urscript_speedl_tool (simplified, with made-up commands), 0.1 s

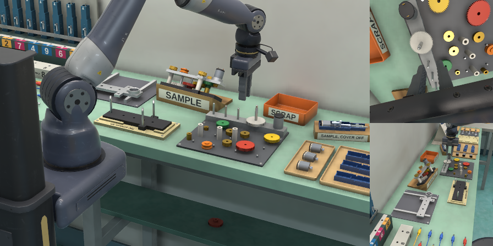R 181 672 1644, -1 100 1, -44 0 -90, 22. Base. Camera 782, 1 42 91, 100 -1 0

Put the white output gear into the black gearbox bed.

speedl(in_tool([0.103, -0.042, 0.036, 0.00, 0.00, 0.00]), a=5)
rq_move(203)
set_base([0.000, 0.000, 0.00])
